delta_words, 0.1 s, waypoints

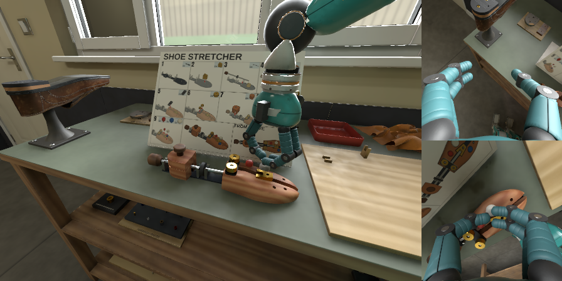R 117 200 289, 0 100 -1, 61 -1 -79, 1, tips 0 -11 130, 12 8 131, -12 7 131. L -395 -4 263, -23 79 58, 93 0 37, 69, tips 0 44 145, 12 -43 147, -12 -43 147. Base. Head -7 28. Camera 255, 0 46 89, 100 0 0

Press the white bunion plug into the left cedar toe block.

R down 1 tipaway 0 close 1t500503500i500496500m500498500 L right 0 open 1t500500500i500500500m500500500 B500500500 E504500
